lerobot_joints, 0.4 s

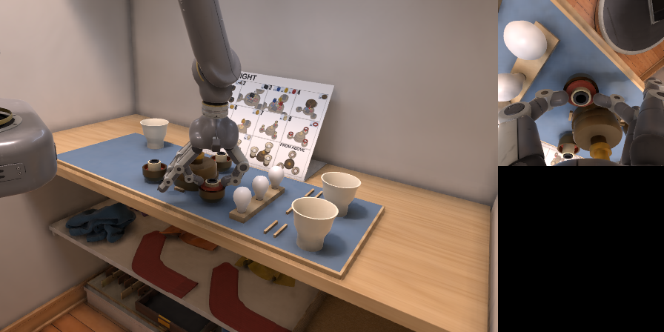R joints 7 35 13 122 -20 28 -140, 509 44 57, 1 4 -100, -85 53 1, 40, tips 0 -33 158, 30 114 166, 0 31 160, -30 110 168. Torso joints 791. Base. Camera 77 -646 440, 57 73 -38, 80 -60 6
{"j1.pos": 7.3, "j2.pos": 34.7, "j3.pos": 13.1, "j4.pos": 121.8, "j5.pos": -19.6, "j6.pos": 27.5, "j7.pos": -140.3, "grip.pos": 26, "thumb_x.pos": 0.0, "thumb_y.pos": -32.8, "thumb_z.pos": 158.2, "index_x.pos": 30.3, "index_y.pos": 114.4, "index_z.pos": 165.6, "middle_x.pos": 0.0, "middle_y.pos": 30.5, "middle_z.pos": 159.5, "ring_x.pos": -30.3, "ring_y.pos": 109.7, "ring_z.pos": 168.0, "t1.pos": 791.1, "forward.pos": 0.0, "left.pos": 0.0, "turn_left.pos": 0.0}

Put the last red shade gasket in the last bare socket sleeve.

{"j1.pos": 7.3, "j2.pos": 34.7, "j3.pos": 13.1, "j4.pos": 121.8, "j5.pos": -19.6, "j6.pos": 27.5, "j7.pos": -140.2, "grip.pos": 28, "thumb_x.pos": 0.0, "thumb_y.pos": -34.7, "thumb_z.pos": 158.2, "index_x.pos": 30.3, "index_y.pos": 114.4, "index_z.pos": 165.6, "middle_x.pos": 0.0, "middle_y.pos": 32.2, "middle_z.pos": 159.9, "ring_x.pos": -30.3, "ring_y.pos": 110.2, "ring_z.pos": 167.6, "t1.pos": 791.1, "forward.pos": 0.1, "left.pos": 0.0, "turn_left.pos": 0.0}
